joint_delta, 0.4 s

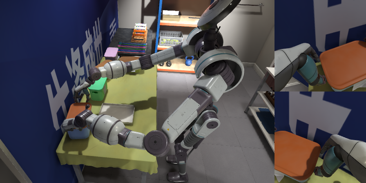R joints 65 16 -53 60 47 -51 30, 903 -1 144, -4 29 -96, 99 16 1, 38, tips 22 18 153, 22 98 154, 8 54 93. L joints 60 41 -53 75 51 -47 41, 863 280 145, 6 -31 -95, -99 -14 -1, 38, tips 21 -18 153, 21 -98 154, 8 -54 93. Torso joints 551. Base. Camera 387 1036 1125, 5 -78 -63, -100 -9 2

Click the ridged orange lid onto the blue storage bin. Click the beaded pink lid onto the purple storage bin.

R496502503500504508495499t504500500i500498500m500499500 L496503501502493506501499t506499500i501500501m500500500 B500500500
